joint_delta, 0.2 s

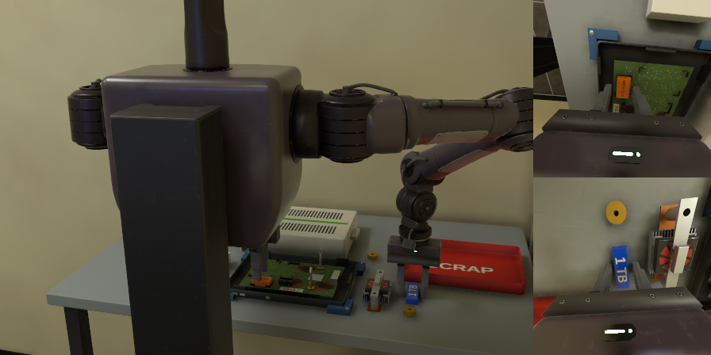R joints 91 68 -123 110 -59 -10 -50, 379 -329 854, 0 0 -100, 1 100 0, 37. L joints 88 13 -112 111 -70 -10 97, 326 9 891, 0 0 -100, 100 -1 0, 38. Torso joints 794. Base. Camera -855 -374 1503, 91 28 -30, 28 -96 -3

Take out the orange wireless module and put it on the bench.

R520512512520470506511500 L494497495490505496493500 B500500500
